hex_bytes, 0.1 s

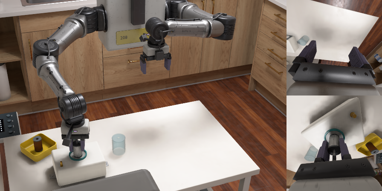R -228 945 1171, 0 100 0, -100 0 -5, 30. L 61 795 1500, 0 100 0, 94 0 35, 94. Camera 1064, 1 53 85, 100 -1 0

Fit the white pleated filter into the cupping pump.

8077FA80D8038098024178017FF800800800800000
